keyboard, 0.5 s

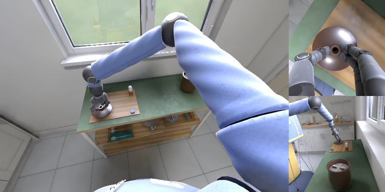R -332 655 510, -22 95 22, 71 -1 70, 25, tips 0 -31 176, 15 16 176, -15 16 177. Camera 710, 0 72 69, 100 0 0

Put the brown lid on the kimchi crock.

> d84 r66 w29 k1 e5 x15 index 0 -1 0 middle 0 -2 -1
